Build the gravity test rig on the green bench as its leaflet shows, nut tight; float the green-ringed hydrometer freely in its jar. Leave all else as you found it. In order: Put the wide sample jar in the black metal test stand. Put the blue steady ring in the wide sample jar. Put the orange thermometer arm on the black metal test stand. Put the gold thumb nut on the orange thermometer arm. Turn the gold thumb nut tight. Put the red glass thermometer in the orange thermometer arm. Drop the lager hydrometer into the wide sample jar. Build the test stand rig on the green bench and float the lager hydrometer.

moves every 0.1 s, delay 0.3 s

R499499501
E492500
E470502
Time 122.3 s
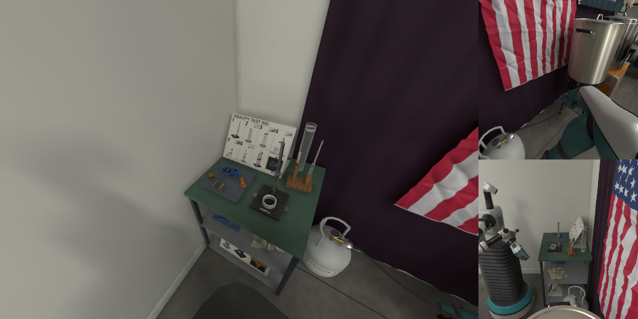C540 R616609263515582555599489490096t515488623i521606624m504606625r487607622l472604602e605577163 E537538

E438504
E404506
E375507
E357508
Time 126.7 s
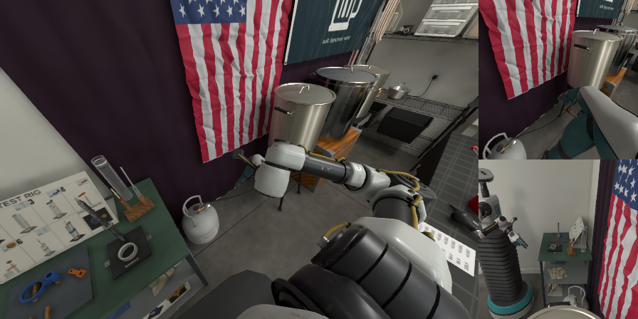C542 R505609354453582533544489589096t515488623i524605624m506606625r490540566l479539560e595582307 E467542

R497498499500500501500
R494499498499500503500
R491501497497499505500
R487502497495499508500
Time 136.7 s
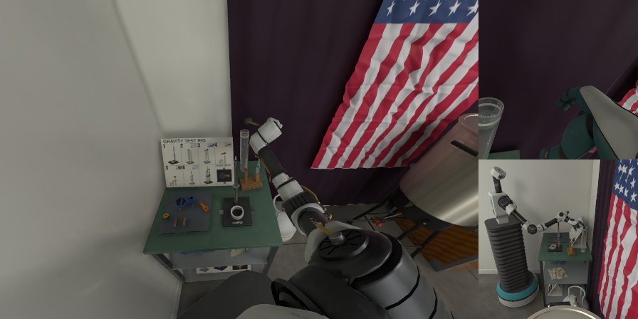C542 R533615433488589544546465582076t515501624i524592625m506592625r490541566l478539560e546611317 E467542

R470492508490496515500
R473493507491496513500
R475494505492496511500
R482495503494497508500
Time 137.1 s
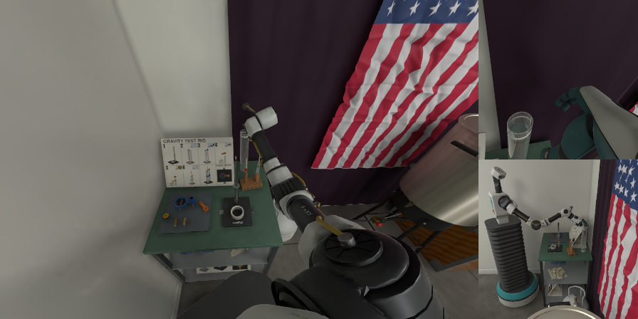C542 R519612437465589530546488588076t515501624i524592625m506592625r490541566l478539560e537603325 E467542

R488495501496498505500
R495497499
R498497498500500501500
hold
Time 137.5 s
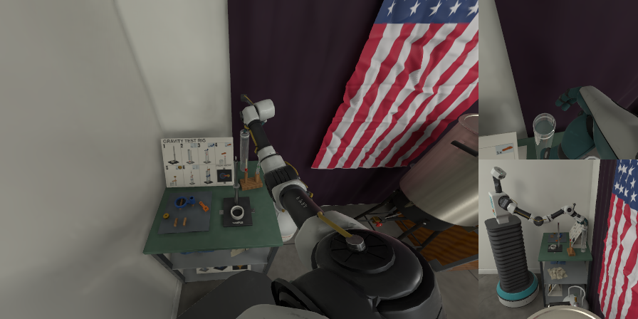C542 R513611439456587522544499590076t515501624i524592625m506592625r490541566l478539560e532596329 E467542

hold
hold
hold
hold
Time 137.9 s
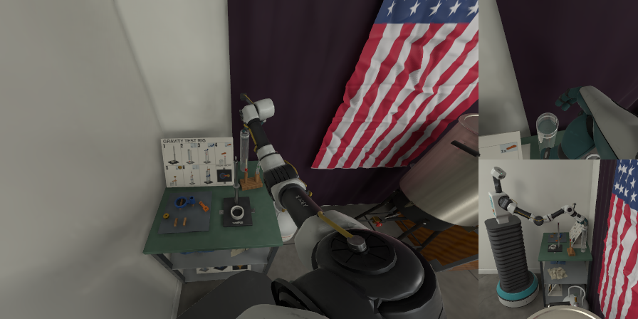C542 R512611439455587522544500590076t515501624i524592625m506592625r490541566l478539560e532596329 E467542

R501498497
hold
hold
hold
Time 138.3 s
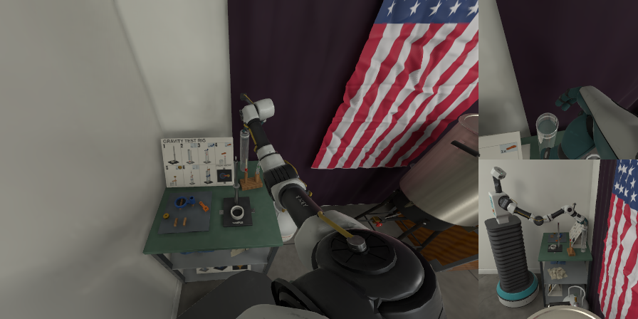C542 R513611439455587522544500590076t515501624i524592625m506592625r490541566l478539560e532596329 E467542

R501502502
R501509506500501500500
R500519510
R497527511500501500500
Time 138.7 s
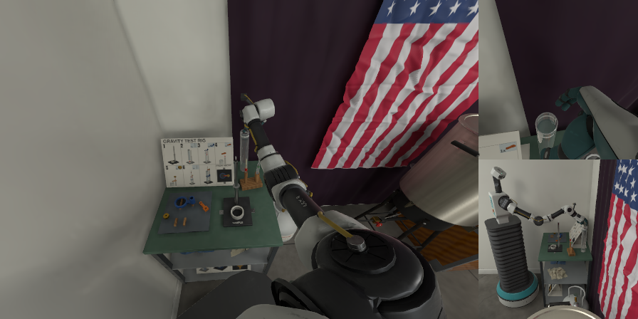C542 R513612439455587522544500590076t515501624i524592625m506592625r490541566l478539560e532596329 E467542

R493529509
R490527505
R491519502
R494512500
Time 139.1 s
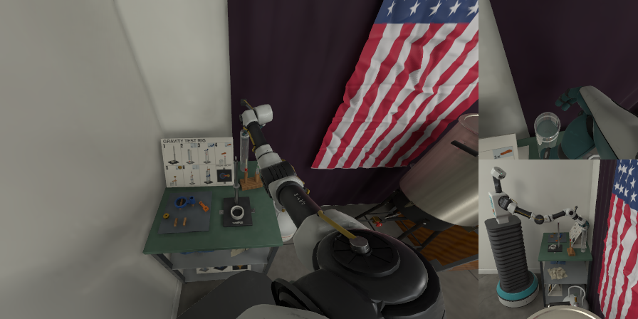C542 R511624444455587522545500589076t515501624i524592625m506592625r490541566l478539560e528593331 E467542

R497505499
hold
hold
hold
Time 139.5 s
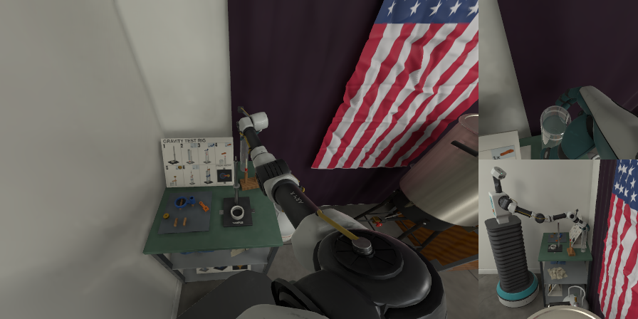C542 R509629445455587522545500589076t515501624i524592625m506592625r490541566l478539560e525592331 E467542

Rt500513500i500486500m500488500
hold
Rt500512500i500487500m500488500
Rt500510500i500488500m500488500
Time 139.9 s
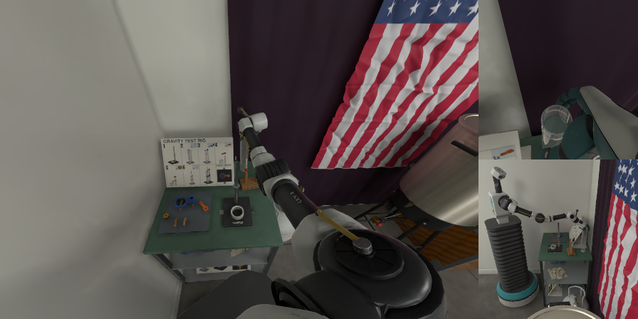C542 R509629445455587522545500589072t515503624i524589625m506590626r490541566l478539560e525592331 E467542

Rt500510500i500499500m500488500
Rt500499500m500499500
Rt501512498i499496499m500497498r500500499l501500499
Rt502525494i499488498m500490495r500500497l501500497
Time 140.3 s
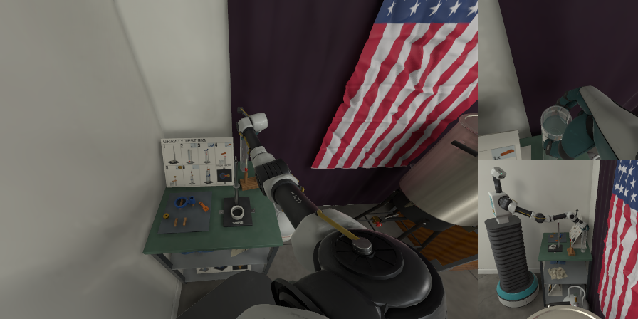C542 R509629445455587522545500589047t515514625i524576625m506576626r490541566l478539560e525592331 E467542

Rt503533491i498483497m500484494
Rr500500497
Rt503533491i498480496m499481495r500500497l501500498
Rl501500498
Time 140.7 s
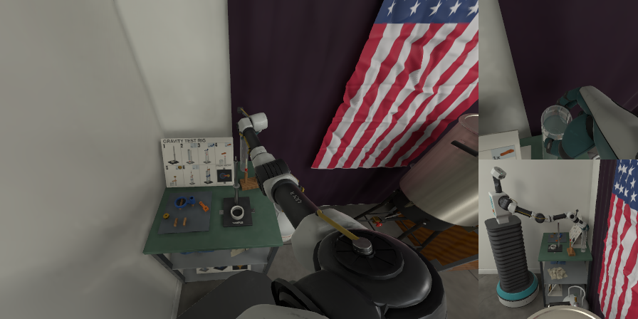C542 R509629445455587522545500589045t515518624i524577625m506578625r490540564l479539557e525592331 E467542

Rr500500497l500500498
Rt503534490i498482496r500500497l500500498
hold
Rr500501497l500501498
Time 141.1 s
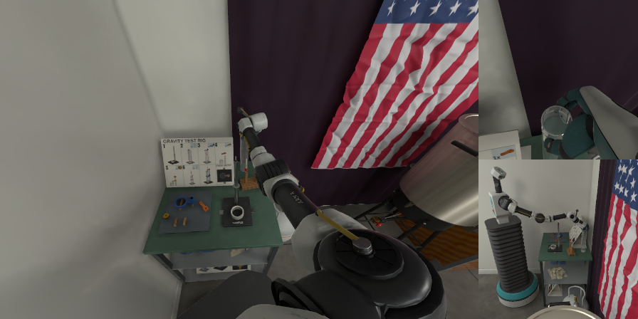C542 R509629445455587522545500589044t515517624i524575625m505576625r490540561l479539555e525592331 E467542

R500497498
R500494498
R500490498t502534490r500501499l500501499
R500484498
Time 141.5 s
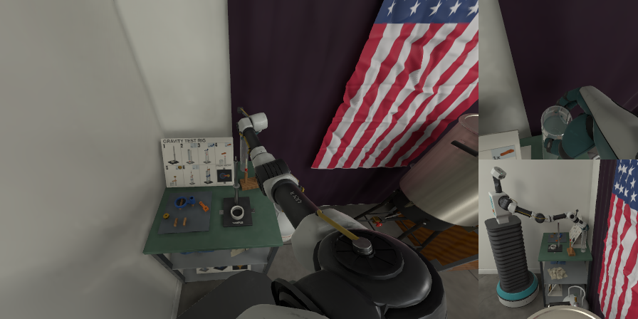C542 R509629445455587522545500589044t515517624i524575625m505576625r490541557l479540552e525592331 E467542

R500474498
R500465497t504534490r499501499l500501499
R500456497
R500452497
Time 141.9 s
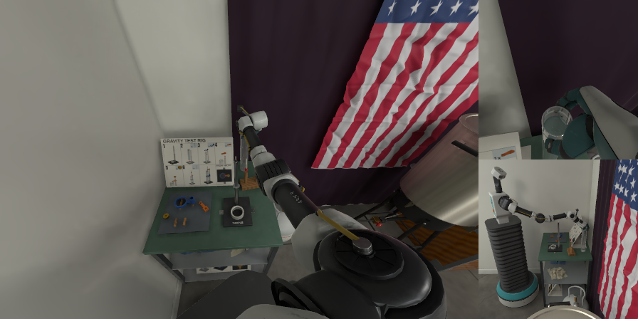C542 R509624445455587522545500589044t514517624i524575625m505576625r490542557l478541551e526592330 E467542

R501449498
R501449498
R500447498
R500447497
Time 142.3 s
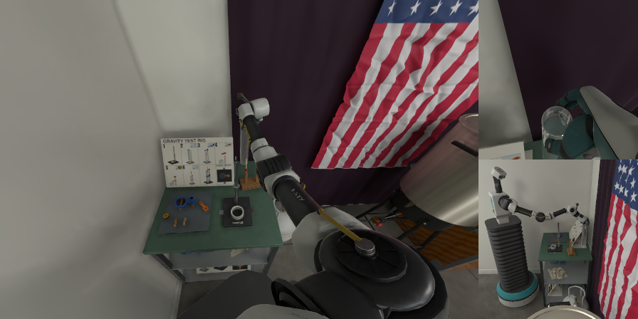C542 R509609445455587522545500589044t514517624i524575625m505576625r490542556l478542551e526587333 E467542

R500446497
R501446496
R501452493
R502461489
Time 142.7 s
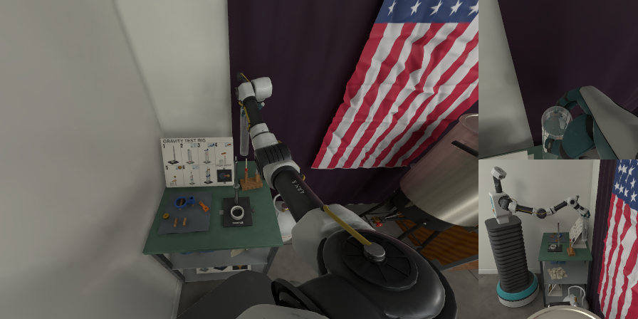C542 R509589445455587522545500589044t514517624i524575625m505576625r490542556l478542551e524577336 E467542

R504474485500499500500
R506483482
R507495480500498500500
R506501480
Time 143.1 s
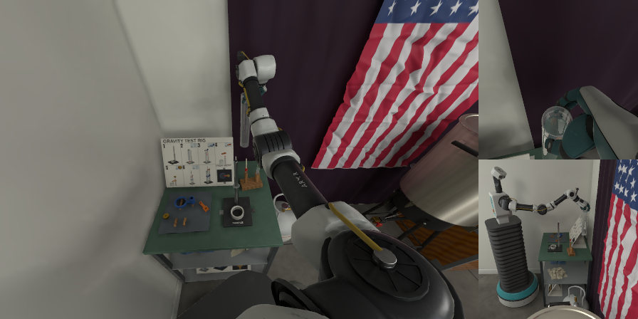C542 R510573442455587522545500589044t514517624i524575625m505576625r490542556l478542551e523571338 E467542

R505504482
R504503485500499500500
R502501489
R501499493
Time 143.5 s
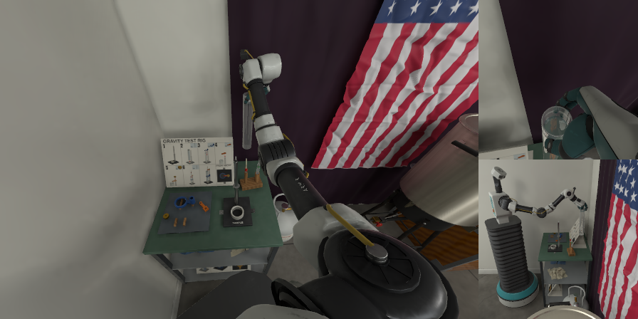C542 R513574435455587522543500590044t514517624i524575625m505576625r490542556l478542551e528580336 E467542

hold
hold
hold
B499503500
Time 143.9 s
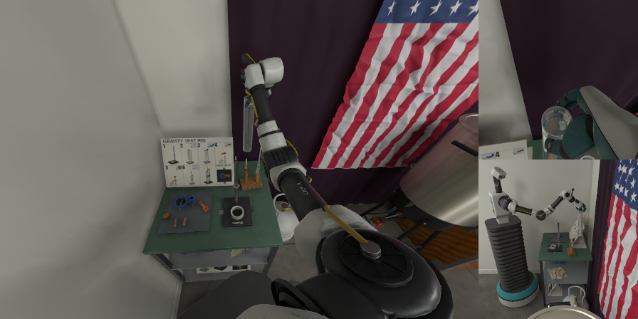C542 R513576433455587521543500590044t514517624i524575625m505576625r490542556l478542551e530583335 E467542

B495513500
R500495496500500500500 B491526501
R496493492 B487537501
B484545502
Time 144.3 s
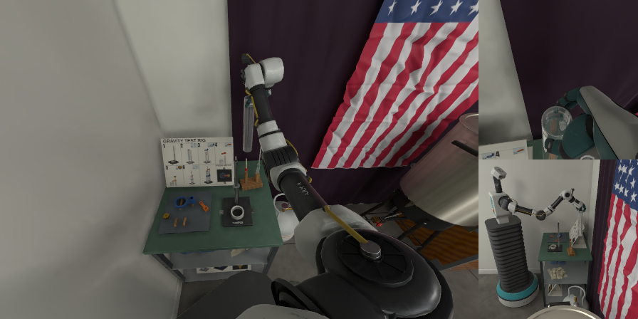C542 R513577432455587521543501590044t514517624i524575625m505576625r490542556l478542551e529583333 E467542

Rt506534489r500501500 B483548502
B485543501
B488535501
B492523501
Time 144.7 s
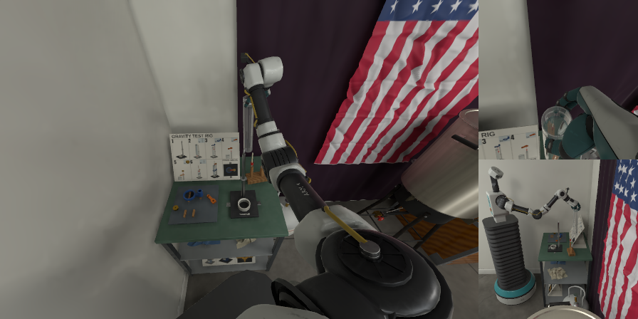C542 R513575432455587521542500591044t515517624i524575625m505576625r490543556l478542551e532583338 E467542

hold
Rt502534490
hold
hold
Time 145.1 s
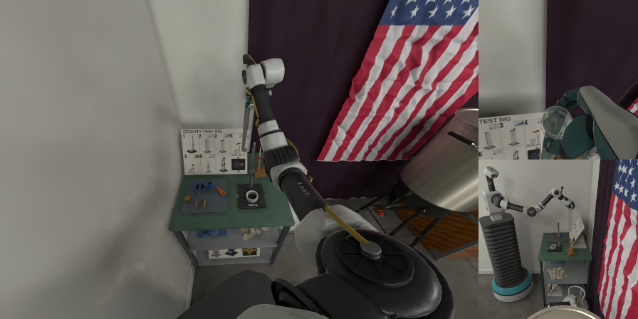C542 R514576434455587521543500590044t517517624i523575625m505576625r490543556l478542551e532582337 E467542

hold
hold
hold
hold
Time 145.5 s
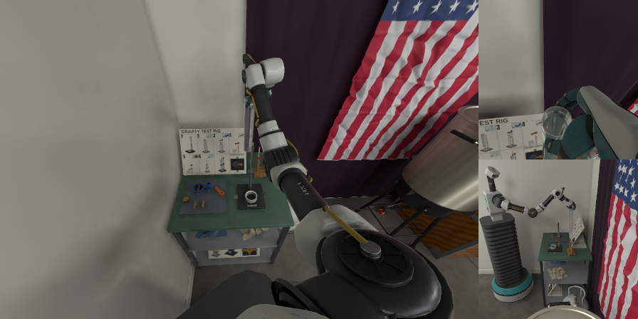C542 R513576433455587521543500590044t515517624i523575625m505576625r490543556l478542551e530583334 E467542

hold
hold
hold
R498496495
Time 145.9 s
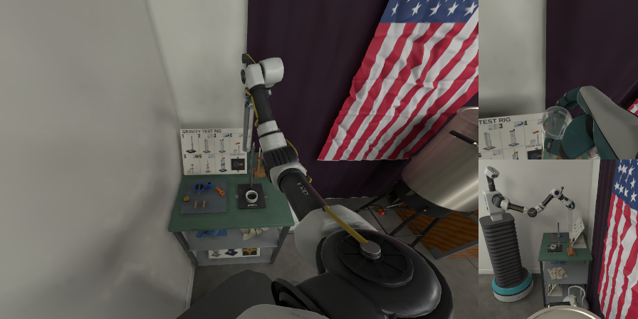C542 R513576433455587521543500590044t515517624i524575625m505576625r490543556l478542551e530583335 E467542

R497497493
R495499490
R493502486
R490506479
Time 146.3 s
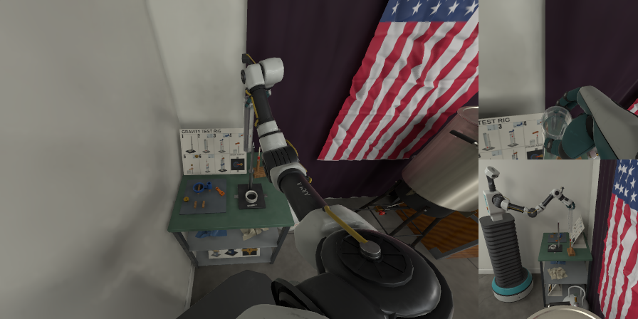C542 R513577432455587521543500590044t515517624i523575625m505576625r490543556l478542551e530584335 E467542

R487510472t502534490m501483495
R484513464500501500500
R483517458
R484520453500501500500
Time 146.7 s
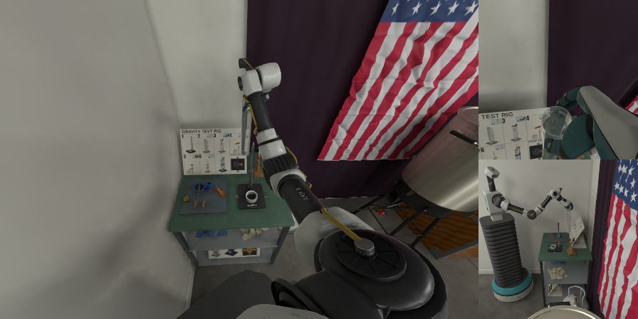C542 R509580425455587521543500590044t515517624i524575625m505576625r490543556l478542551e531591331 E467542

R487522451500502500500
R494523450499503500500
R502525452499505500500
R512526455499507500500
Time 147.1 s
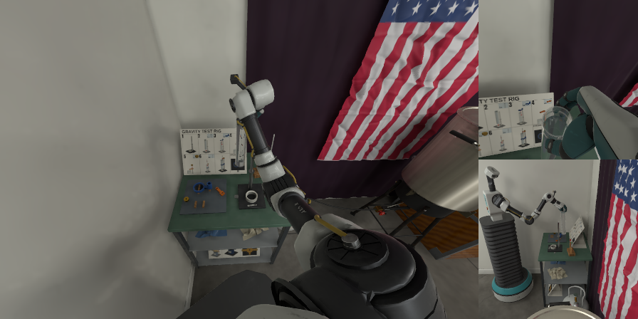C542 R502591405455586523546499589044t514517624i524575625m506576626r490543556l478542551e532607322 E467542

R520527461500510500500
R526525469500511500500t505534490m500482494
R528525477500511500500
R525522486500509499500
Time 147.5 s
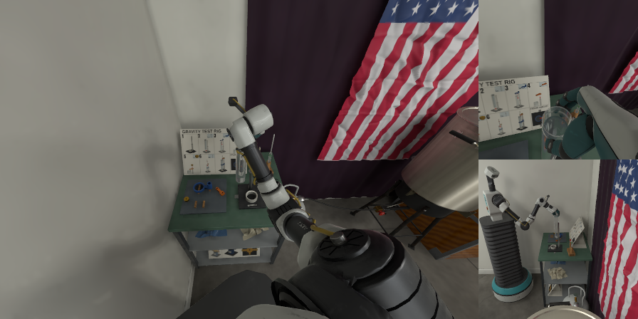C542 R507601391458586527554500584044t514517624i524575625m506576626r490543556l478542551e539620309 E467542

R521520492499508499500
R513514496500505500500
R508510498500503500500
R503505498
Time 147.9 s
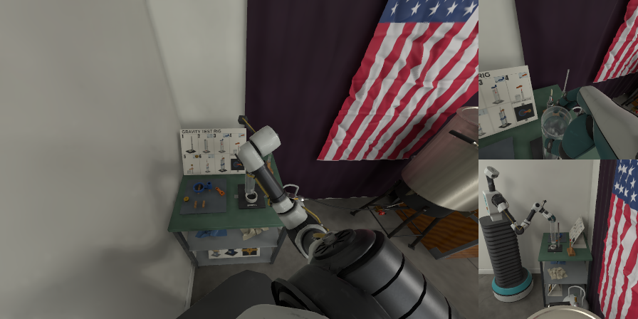C542 R516612385462587532565500576044t515517624i524575625m507576626r490543556l478542551e552624300 E467542

R500501498500501500500
R499499498
hold
hold
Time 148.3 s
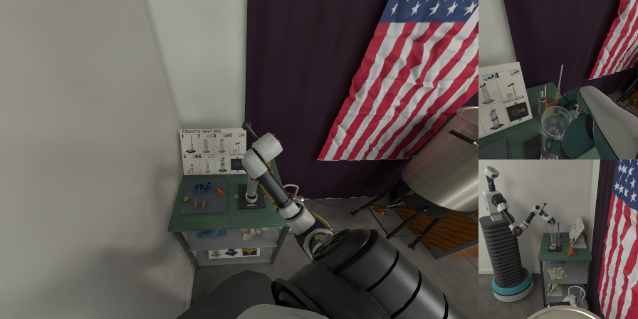C542 R519616384463587533567500574044t515517624i524575625m507576626r490543556l478542551e556625297 E467542

hold
hold
hold
hold
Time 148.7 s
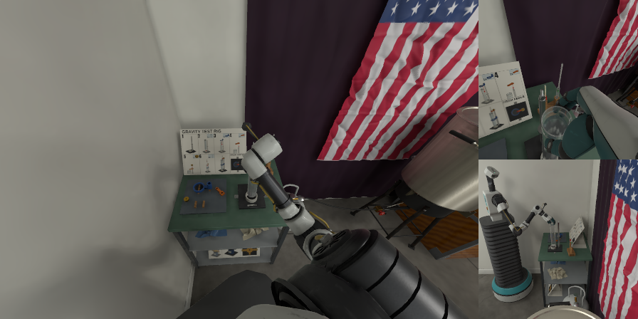C542 R519617384463587533567500574044t515517624i524575625m507576626r490543556l478542551e556625297 E467542

hold
hold
R499496498
R498496498
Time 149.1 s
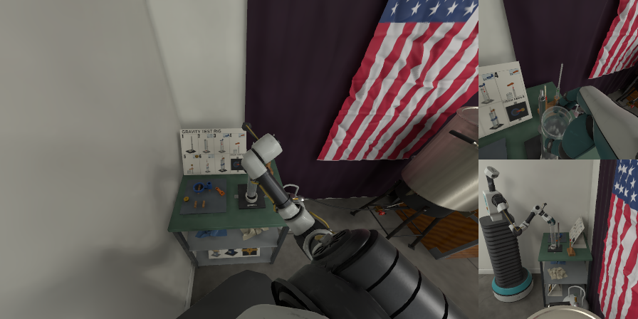C542 R519617384463587533567500574044t515517624i524575625m507576626r490543556l478542551e556625297 E467542

hold
Rt505534490
hold
hold
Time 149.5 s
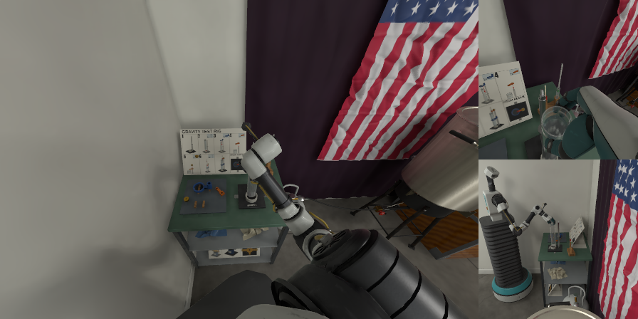C542 R519617384463587533567500574044t515517624i524575625m507576626r490543556l478542551e555625297 E467542

hold
R500496497
R500496496
R500497496
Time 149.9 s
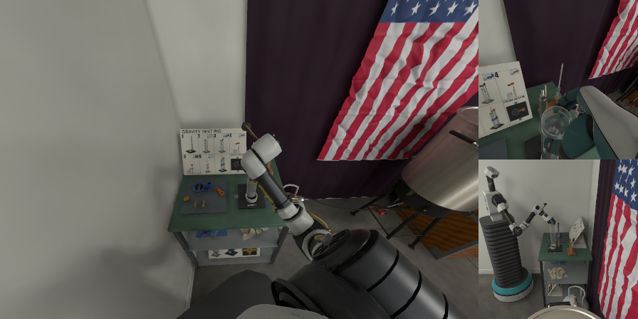C542 R519617384463587533567500574044t516517624i524575625m507576626r490543556l478542551e555625297 E467542

R500498496
R500498496
R500498496
R499498497
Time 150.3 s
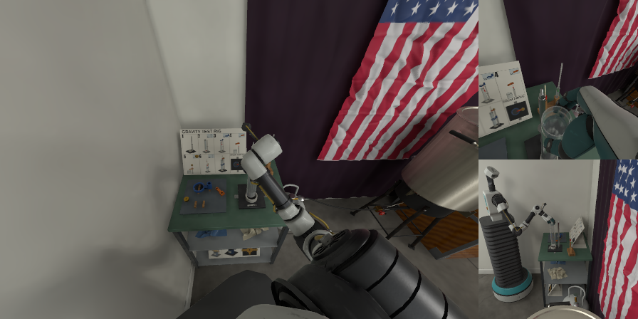C542 R519617384463587533567500574044t516517624i524575625m507576626r490543556l478542551e556625296 E467542

R499498497
R499498498
R499501498
R500504498
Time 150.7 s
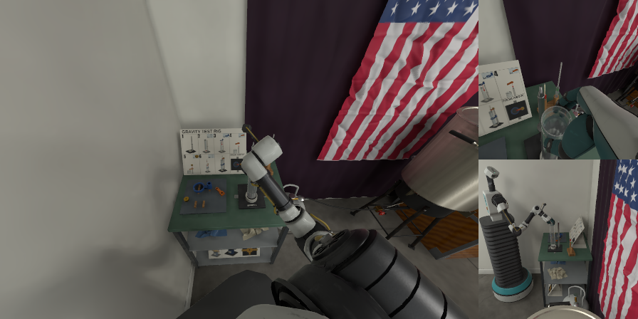C542 R519618383463587533567500574044t516517624i524575625m507576626r490543556l478542551e556625295 E467542

R500503498
hold
R499498498
hold
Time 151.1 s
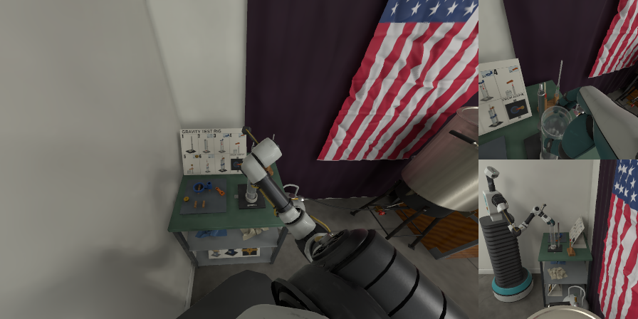C542 R519620383463587534567500574044t516517624i524575625m507576626r490543556l478542551e557626294 E467542

hold
R499496499
R499494499
R499492499
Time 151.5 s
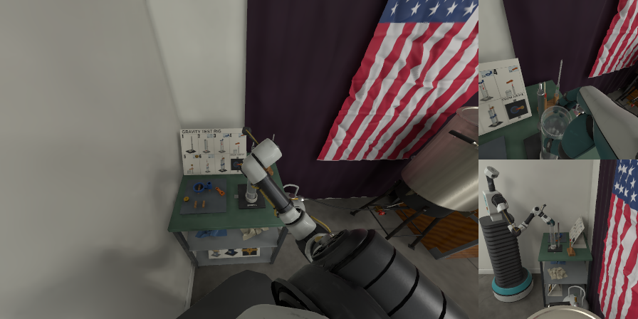C542 R519620383463586534567500574044t516517624i524575625m507576626r490543556l478542551e557626294 E467542

R499489498
R499488498
R499488498
R499489498
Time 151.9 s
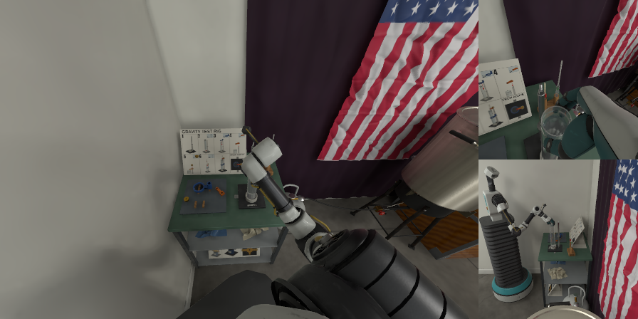C542 R519618383463587533567500574044t516517624i524575625m507576626r490543556l478542551e556626295 E467542

R500491498
hold
R499495498
Rt502534490m499483494
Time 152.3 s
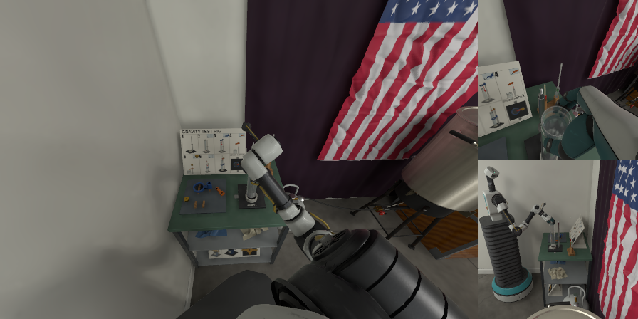C542 R519616383463587533567500574044t516517624i524575625m507576626r490543556l478542551e556625296 E467542

hold
hold
hold
hold
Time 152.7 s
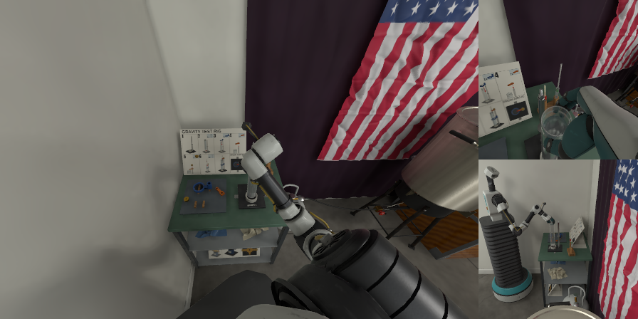C542 R519615383463587533567500574044t515517624i524575625m506576625r490543556l478542551e556625297 E467542

hold
R500496499
hold
R500497499
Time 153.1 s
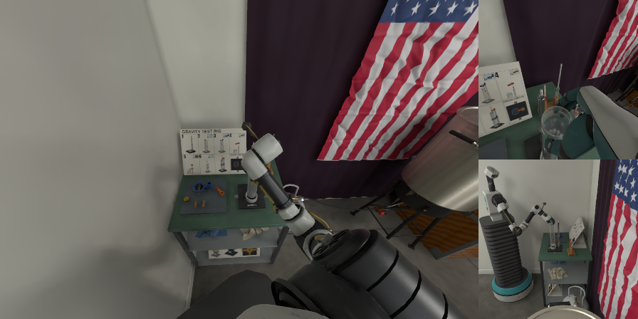C542 R519615383463587533567500574044t515517624i524575625m506576625r490543556l478542551e556625297 E467542

R500497499
R500498500
R500498500
R500499500
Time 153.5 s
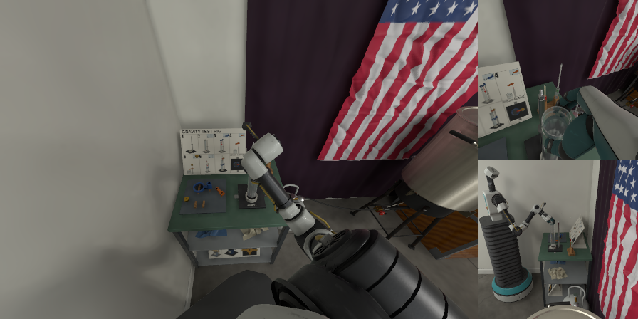C542 R519616383463587533567500574044t515517624i524575625m506576625r490543556l478542551e556625297 E467542

R500499499
R500502498
R499505498
R499507498
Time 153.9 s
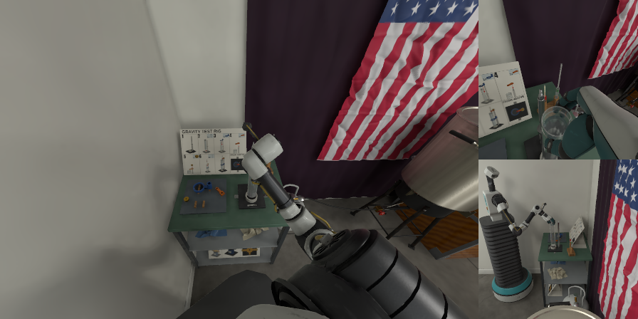C542 R519617384463587533567500574044t515517624i524575625m506576625r490543556l478542551e557624297 E467542

R499507498
R499503498
hold
hold
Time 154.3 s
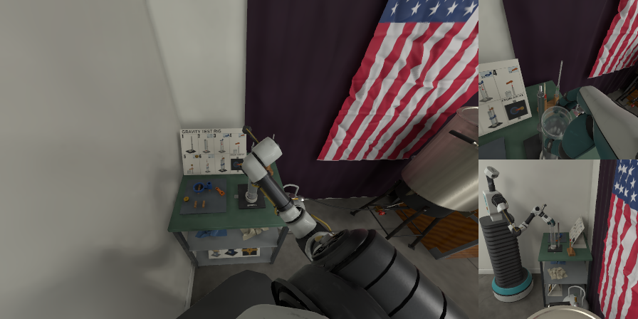C542 R519621384463587533567500574044t515517624i524575625m506576625r490543556l478542551e557626294 E467542

R499501499
R498506499500501499500
R497508500
R496505500500501499500
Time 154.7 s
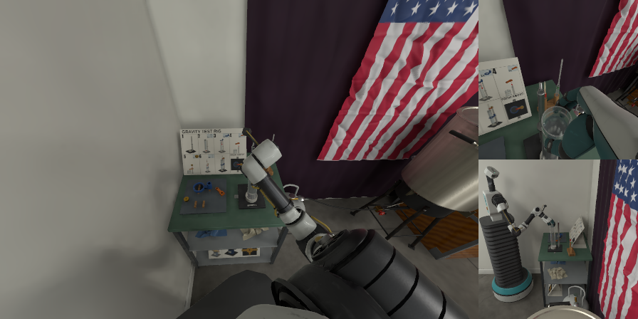C542 R519622384463587534567500574044t515517624i524575625m506576625r490543556l478542551e557626293 E467542

R498502499
hold
R500497498
hold
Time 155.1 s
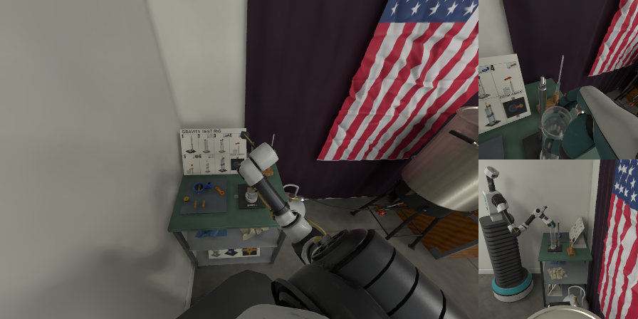C542 R518626385464587534568500573044t515517624i524575625m506576625r490543556l478542551e553628292 E467542

hold
R499499499t501518497i499491499m500491498
Rt499500500i500499500m500499500
Rt500498500i500502500m500502500
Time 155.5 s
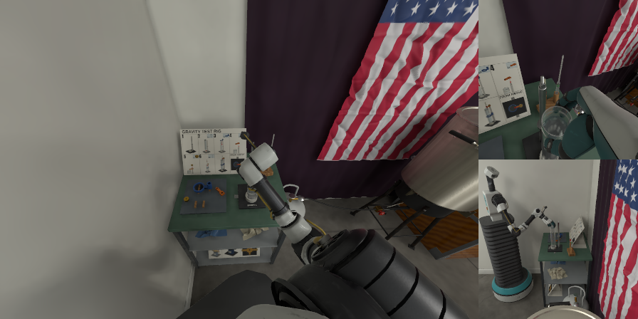C542 R518626385464587534568500573044t515517624i524575625m506576625r490543556l478542551e554628292 E467542

Rt500496500i500504500m500504500
Rt500491500i500511500m500510500r500499502l500499501
Rt500489500i500514500m500513500r500500504l501497503
Rt500494500i500508500m500507500r500499505l500499504
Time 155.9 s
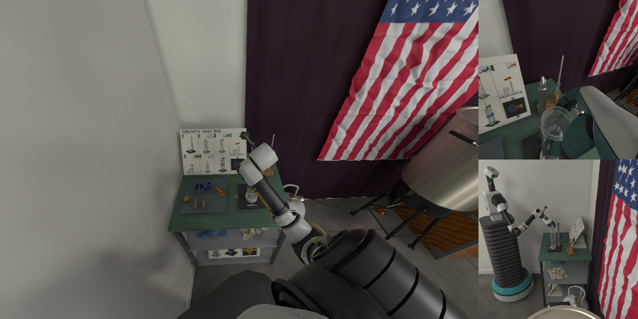C542 R518626385464587534568500573049t515514624i524578625m506578626r490543556l478542551e554628292 E467542

Ri500502500r500497505l501499503
Rt500501500i500498500r500497504l501499505
Rt500501500r500498503
Rm501499500r500500502l500500504
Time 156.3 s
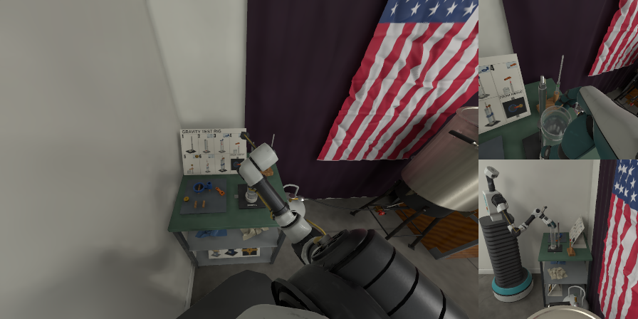C542 R518626385464587534568500573068t515505624i524588626m506588626r490541562l478540555e554628292 E467542

Rr500500502l500500502
hold
Rr500500502
hold
